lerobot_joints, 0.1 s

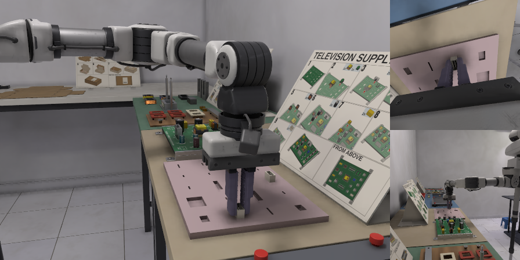R joints -34 89 95 100 92 85 12, 734 -144 27, 0 0 -100, -98 -21 0, 11. Torso joints 609. Base. Camera 659 -623 279, 1 97 -25, 100 -1 0
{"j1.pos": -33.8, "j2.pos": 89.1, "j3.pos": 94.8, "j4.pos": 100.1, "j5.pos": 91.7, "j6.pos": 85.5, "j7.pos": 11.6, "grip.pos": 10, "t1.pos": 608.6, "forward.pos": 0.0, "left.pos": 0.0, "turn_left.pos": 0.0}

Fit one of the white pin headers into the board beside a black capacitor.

{"j1.pos": -33.9, "j2.pos": 89.8, "j3.pos": 94.0, "j4.pos": 100.3, "j5.pos": 90.9, "j6.pos": 86.1, "j7.pos": 11.6, "grip.pos": 0, "t1.pos": 608.6, "forward.pos": 0.0, "left.pos": 0.1, "turn_left.pos": 0.0}
